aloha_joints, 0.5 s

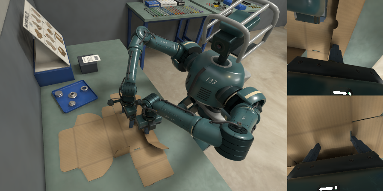R joints 116 14 -126 89 117 -64 61, 480 -55 15, 2 0 -100, 0 -100 0, 100. L joints 112 25 -112 101 109 -75 -22, 430 74 45, -1 1 -100, -100 5 1, 0. Torso joints 246. Base. Camera 674 428 717, -35 -61 -71, -90 42 9
[1.956, 0.428, -1.950, 1.770, 1.894, -1.317, -0.390, 0.00, 2.018, 0.237, -2.194, 1.553, 2.050, -1.111, 1.071, 0.91, 0.246, 0.000, 0.000, 0.000]

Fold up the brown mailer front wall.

[1.907, 0.412, -1.975, 1.740, 1.848, -1.275, -0.396, 0.00, 1.992, 0.238, -2.201, 1.550, 2.047, -1.097, 1.052, 0.91, 0.244, 0.000, 0.000, 0.000]
